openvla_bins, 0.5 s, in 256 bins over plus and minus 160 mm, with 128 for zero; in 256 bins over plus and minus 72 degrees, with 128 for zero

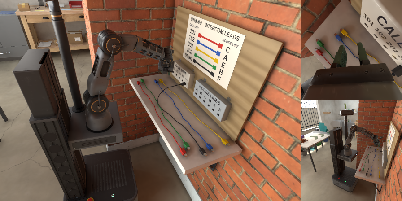R 103 -193 1193, 8 31 95, 98 16 -13, 32. Base. Camera 679, 5 -80 -59

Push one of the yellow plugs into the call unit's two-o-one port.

121 137 183 131 90 99 86 128 128 128
